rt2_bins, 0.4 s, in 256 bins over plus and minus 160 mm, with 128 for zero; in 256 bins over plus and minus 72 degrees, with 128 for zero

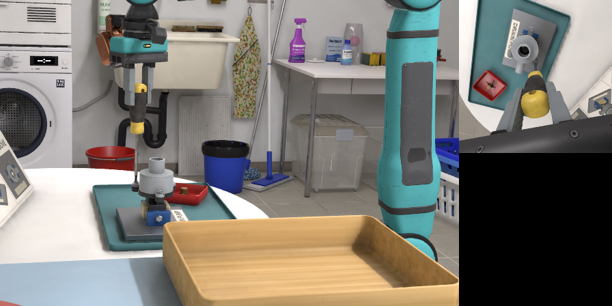R 633 -70 978, 0 -1 -100, 87 49 0, 31. Camera 874 1430 1217, -27 -94 -22, -96 27 5

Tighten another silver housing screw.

0 129 127 128 128 128 46 202
